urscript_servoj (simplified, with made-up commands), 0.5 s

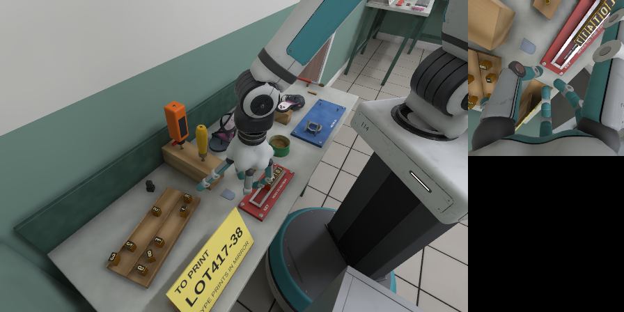R joints 3 22 125 -1 34 -113, 482 -22 908, -1 -1 -100, -35 94 0, 29, tips 0 -22 146, 112 -37 130, 13 18 147, -13 18 147, -112 -37 130. Torso joints 694. Base. Camera 619 338 1379, -19 -68 -71, -97 23 4
servoj([0.0513, 0.3781, 2.1762, -0.0099, 0.5918, -1.9707])
rq_move(209)
set_thumb([0.000, -0.022, 0.146])
set_index([0.112, -0.037, 0.130])
set_middle([0.013, 0.018, 0.147])
set_ring([-0.013, 0.018, 0.147])
set_little([-0.112, -0.037, 0.130])
set_torso([0.694])
set_base([0.000, 0.000, 0.0000])

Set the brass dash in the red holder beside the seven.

servoj([0.0115, 0.5631, 1.8492, -0.0033, 0.7304, -1.8125])
rq_move(208)
set_index([0.113, -0.037, 0.129])
set_middle([0.014, 0.018, 0.147])
set_ring([-0.014, 0.018, 0.147])
set_little([-0.113, -0.037, 0.130])
